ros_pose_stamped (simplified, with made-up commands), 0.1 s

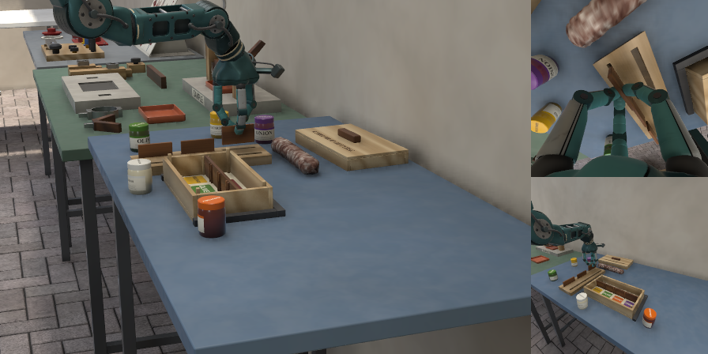R 460 281 69, 0 0 -100, -67 -74 0, 0, tips 0 -6 150, 11 7 152, -5 3 151. Base. Camera 575 -1552 491, -3 96 -28, 100 3 -2
pose: {position: {x: 0.4603, y: 0.2810, z: 0.0693}, orientation: {x: -0.934, y: 0.357, z: -0.001, w: 0.000}}
gripper: {position: 0.0003}
thumb: {thumb_x: 0.0000, thumb_y: -0.0059, thumb_z: 0.1502}
index: {index_x: 0.0115, index_y: 0.0066, index_z: 0.1524}
middle: {middle_x: -0.0053, middle_y: 0.0031, middle_z: 0.1507}
base: {forward: 0.0000, left: 0.0000, turn_left: 0.000}

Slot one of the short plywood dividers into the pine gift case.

pose: {position: {x: 0.4580, y: 0.2522, z: 0.0971}, orientation: {x: -0.934, y: 0.357, z: -0.001, w: 0.000}}
gripper: {position: 0.0367}
thumb: {thumb_x: 0.0000, thumb_y: 0.0190, thumb_z: 0.1317}
index: {index_x: -0.0255, index_y: -0.0148, index_z: 0.1189}
middle: {middle_x: 0.0274, middle_y: -0.0160, middle_z: 0.1189}
